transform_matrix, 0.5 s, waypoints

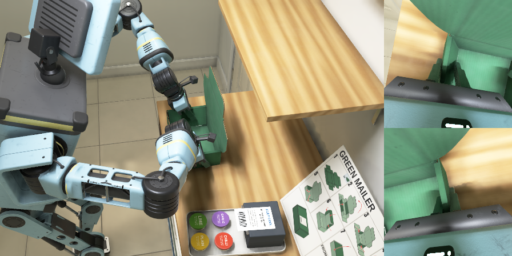R 552 -99 21, 47 1 -88, 2 -100 0, 9. L 540 121 49, 47 -3 -88, -1 -100 3, 30. Base. Camera 325 -985 1188, 13 67 -73, 98 -18 1
right matrix: 0.884 0.021 0.466 0.552 0.018 -1.000 0.012 -0.099 0.467 -0.002 -0.884 0.021; gripper: 0.009
left matrix: 0.882 -0.008 0.471 0.540 0.007 -1.000 -0.029 0.121 0.471 0.029 -0.882 0.049; gripper: 0.030
base: 0.000 0.000 0.000

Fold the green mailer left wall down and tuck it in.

right matrix: 0.868 0.026 0.497 0.553 0.021 -1.000 0.015 -0.099 0.497 -0.003 -0.868 0.016; gripper: 0.000
left matrix: 0.866 0.005 0.501 0.538 0.003 -1.000 0.003 0.132 0.501 -0.001 -0.866 0.045; gripper: 0.012
